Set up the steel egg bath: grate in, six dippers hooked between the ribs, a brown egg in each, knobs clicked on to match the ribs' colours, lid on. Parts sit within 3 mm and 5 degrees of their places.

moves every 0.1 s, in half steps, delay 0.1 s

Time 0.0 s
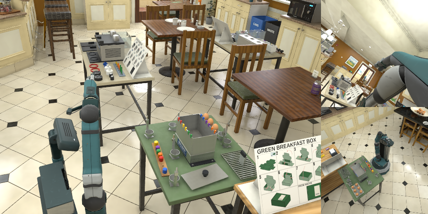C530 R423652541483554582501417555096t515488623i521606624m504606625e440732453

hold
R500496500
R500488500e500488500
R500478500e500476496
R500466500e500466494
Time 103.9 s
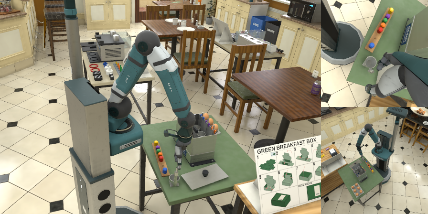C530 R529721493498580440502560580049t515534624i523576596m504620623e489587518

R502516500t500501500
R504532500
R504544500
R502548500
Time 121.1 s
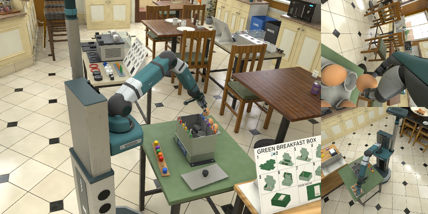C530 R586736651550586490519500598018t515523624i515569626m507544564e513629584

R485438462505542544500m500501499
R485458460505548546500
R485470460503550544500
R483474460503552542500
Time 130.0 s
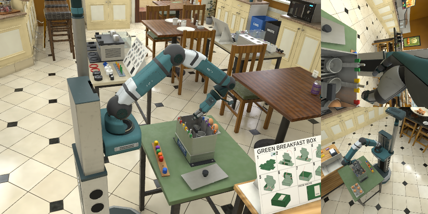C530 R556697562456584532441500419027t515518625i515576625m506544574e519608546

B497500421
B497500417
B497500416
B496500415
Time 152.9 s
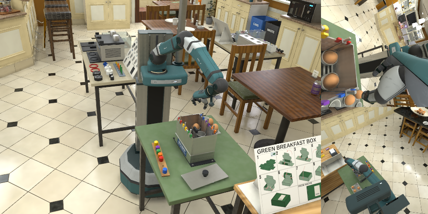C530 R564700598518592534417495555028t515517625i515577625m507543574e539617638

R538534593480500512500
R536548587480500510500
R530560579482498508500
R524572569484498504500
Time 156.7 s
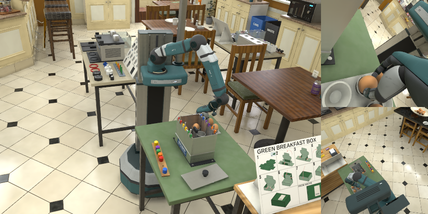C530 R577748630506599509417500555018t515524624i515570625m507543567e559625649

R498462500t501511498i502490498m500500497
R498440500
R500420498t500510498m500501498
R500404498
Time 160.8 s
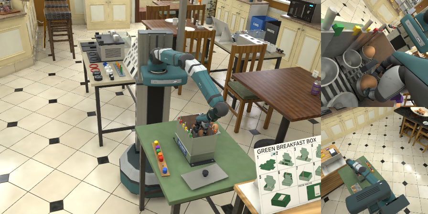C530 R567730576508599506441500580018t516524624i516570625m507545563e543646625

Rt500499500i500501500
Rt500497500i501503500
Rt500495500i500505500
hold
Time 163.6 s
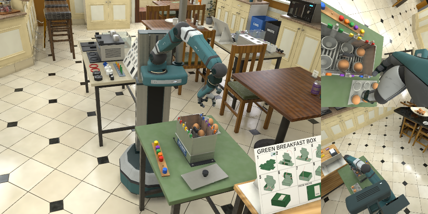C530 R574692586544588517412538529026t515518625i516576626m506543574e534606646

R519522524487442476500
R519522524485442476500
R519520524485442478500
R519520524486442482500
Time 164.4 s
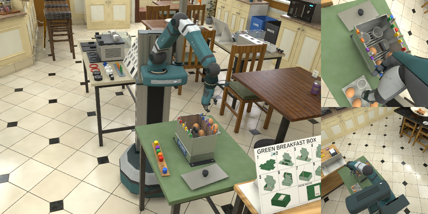C530 R582701597545580541438560450026t515518625i516576626m506543574e531597657

R521520524480440490500
R521520526478442491500
R523518525478442493500
R523516525478442495500
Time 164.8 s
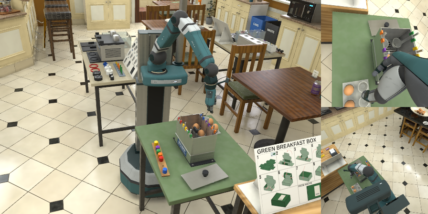C530 R585705603532583546471555421026t515518625i516576626m506543574e531594661

R521518528476442497500
R521518530474442497500
R523518529474442497500
R523518529474444499500
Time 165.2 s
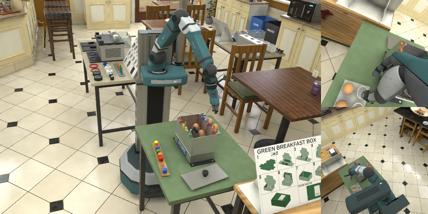C530 R589709608516590541510540409026t515518625i516576626m506543574e532593664

R523518529472444501500
R523518529470444501500
R521522530468444501500
R521530532468446503500
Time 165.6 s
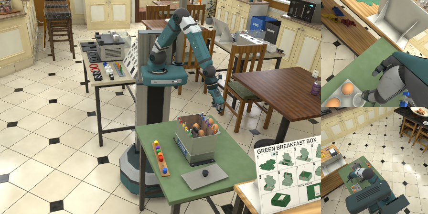C530 R593713613502597525547521415026t515518625i516576626m506543574e533592667

R521544534468448503500
R521562532468450503500
R517582526472460503500
R510592520480472502500
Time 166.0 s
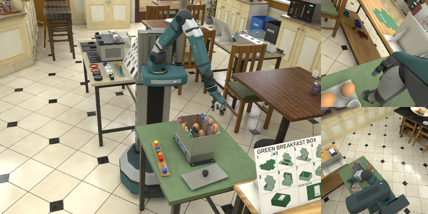C530 R596720618495600504574507433026t515518625i516576626m506543574e539595666

R506580512490486500500
R502558506
R500530502
R500510500500500500500
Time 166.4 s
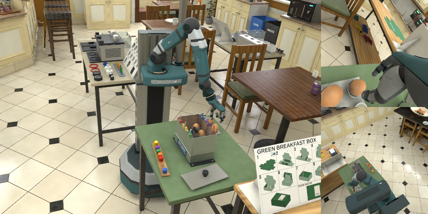C530 R598738620494599491584500446026t515518625i516576626m506543574e549605660

hold
R500500500
R500504502
R500520502
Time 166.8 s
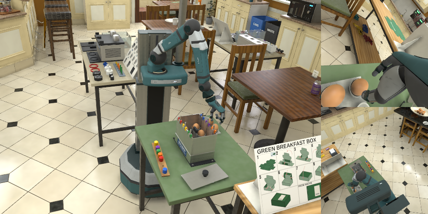C530 R598740620494599491584500446026t515518625i516576626m506543574e549606659

R500534502
R500538500
R500532500
R500520500
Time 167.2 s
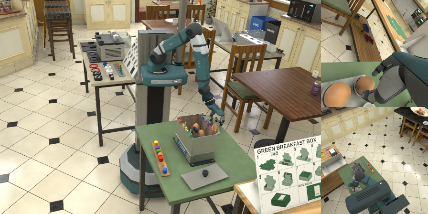C530 R598746621494599491584500446026t515518625i516576626m506543574e552610657

hold
hold
hold
Rt500505500i500495500
hold
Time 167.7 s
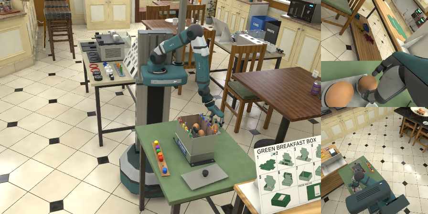C530 R598748621494599491584500446026t515518625i516576626m506543574e554612656

Rt500505500i500494500
Rt500505500i500494500
Rt500503499i500497499
Rt500507498i500494498m500500498
Rt501510497i501490497m500500497
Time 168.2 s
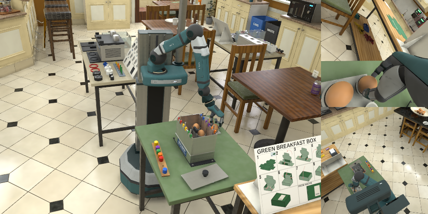C530 R598748621494599491584500446020t515522625i516571626m507543574e554612656

Rt501510498m500500497
Ri501490498m500500497
Rm500500497
Rt500510498m500500497
Rm500500497
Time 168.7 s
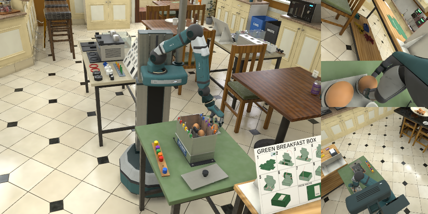C530 R598748621494599491584500446018t515523624i515570625m507543569e554612656

hold
R500492500t501510498m500500497
R500480500
R500458500m500500497
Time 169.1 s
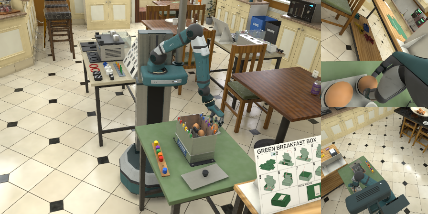C530 R598747621494599491584500446018t515523624i515570625m507543566e553611656

R500434500
R500412502
R498396502m500501499
R496388496
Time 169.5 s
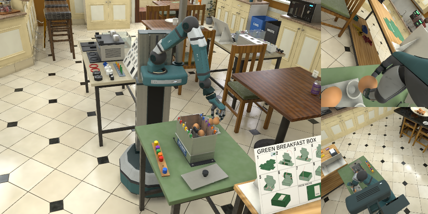C530 R598732621495599491584500446018t515523624i515570625m507543563e547602661

R490388490500502500500
R479392478500506500500
R465400463502512500500
R451414447502516502500
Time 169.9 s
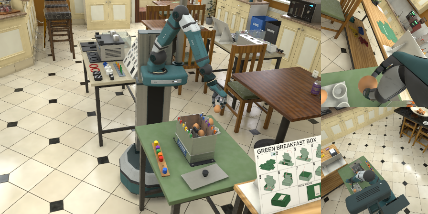C530 R595709618494599491583499444019t515523624i515570625m507544563e533590672

R438432435500520502500
R428448426500524500500
R424460420500526500500
R420466416500526500500
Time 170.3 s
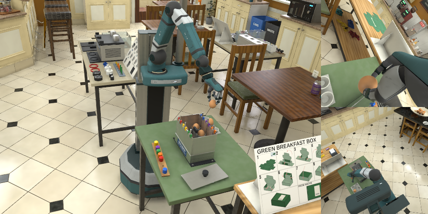C530 R583696605493599493573500432019t515523624i515570625m507544563e522585677

R418470416500524502500
R416470416498524502500
R416470416498524500500
R416480414498524500500
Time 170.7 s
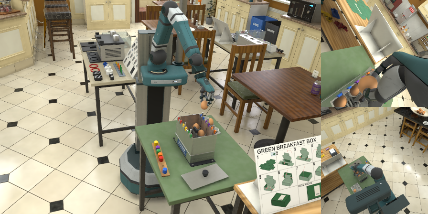C530 R567689588492599494560500420019t515523624i515570625m507544563e517585675

R416498416500522500500
R426528426500520500500
R445564447500514500500
R467580469
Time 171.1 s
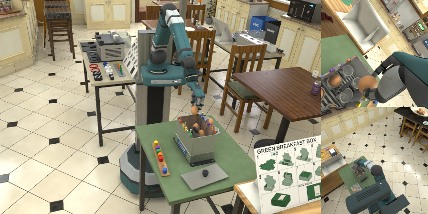C530 R553691573491600496547500412019t515523624i515570625m507544563e515587668

R484574486498502500500
R492548496
hold
R498504500500500500500
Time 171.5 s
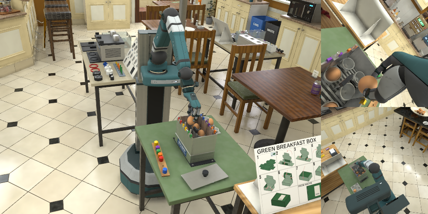C530 R550704570491599495545500411019t515523624i515570625m507544563e517591659

hold
hold
R500522500
R498544502
R500564502
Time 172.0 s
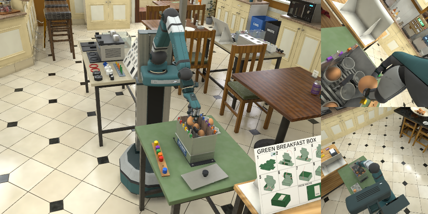C530 R550705570491599495545500411019t515523624i515570625m507544563e517592657

R500570500
R500572500
R500568500
R500554500
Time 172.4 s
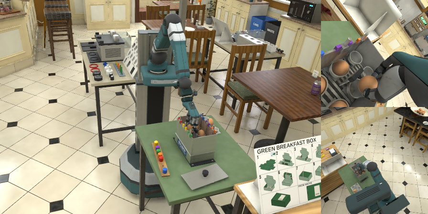C530 R550719570491599495545500411019t515523624i515570625m507544563e520598649

R500538500
R498528502
R498524502
R500514500
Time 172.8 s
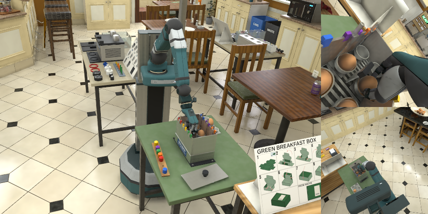C530 R550729570491599495545500411019t515523624i515570625m507544563e522603644

hold
hold
hold
Rt500505499i500495499
Rt500501500i500499500
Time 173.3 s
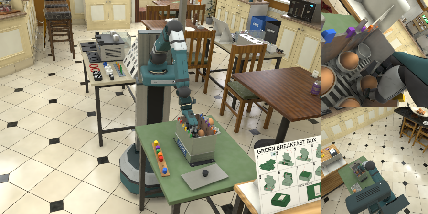C530 R550730570491599495545500411019t515523624i515570625m507544563e523604643

Rt500498500i500502500
Rt500496500i500504500
Rt500496500i500504500
hold
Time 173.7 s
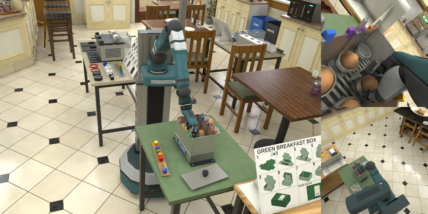C530 R550730570491599495545500411023t515520624i515573625m507544563e523604643

Ri500502500m500499505
Rm500499506
Rm500500506
Rm500500506
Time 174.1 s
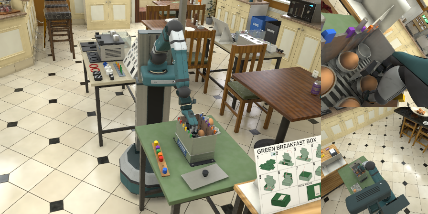C530 R550730570491599495545500411026t515518624i515575625m507543568e523604643

Rm500500505
hold
Rm500500502
R500490500
R500468500
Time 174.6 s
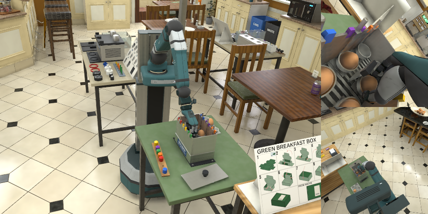C530 R550730570491599495545500411026t515518624i515575625m507543574e523604643

R500442502
R500418504500498500500
R508404516498494502500
R521402532496486504500
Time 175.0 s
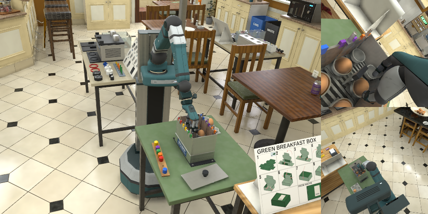C530 R550722571491599495545500411026t515518624i515575625m507543574e520598649

R537416555494476508500
R550440575490466510500
R560470591488460512500
R564492597486456512500
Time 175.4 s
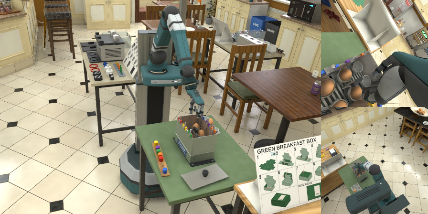C530 R556702581487598488559498420026t515518624i515576625m507543574e518588665

R568506600486454512500
R568510602484452510500
R568512604484452510500
R568510604484450510500
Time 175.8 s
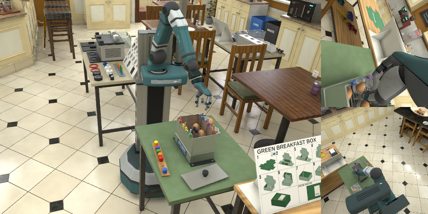C530 R569702600485595472582496443026t515518624i515576625m507543574e518585676

R568514602484450508500
R566518604482450508500
R562532601482452506500
R558550593484456504500
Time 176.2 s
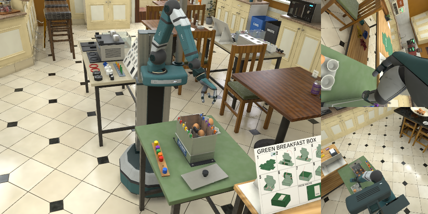C530 R582704620491589456597498476026t515518624i515576625m507543574e520584682

R550574577488462504500
R537596555490472502500
R523608535494484500500
R512612520498492500500
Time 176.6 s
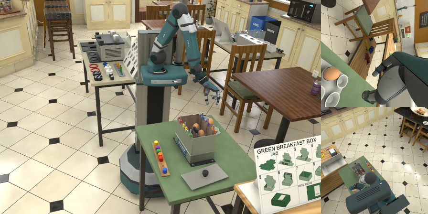C530 R591718635501584446600500502026t515518624i515576625m507543574e535589677

R506598510
R502576506
R500546504
R500520502
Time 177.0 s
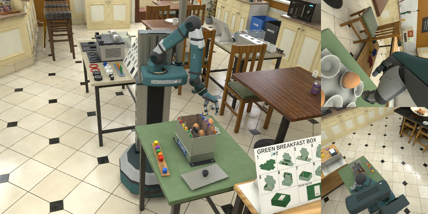C530 R593737637503584445600500506026t515518624i515576625m507543574e553604667

hold
hold
R500518502
R500538504
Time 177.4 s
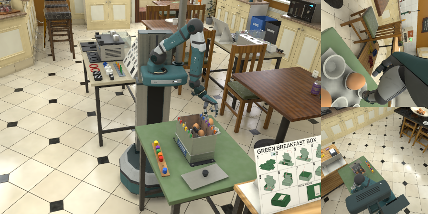C530 R593740637503584445600500506026t515518624i515576625m507543574e555606666

R502542502
R502532500
R498518502
R500506502500500500500
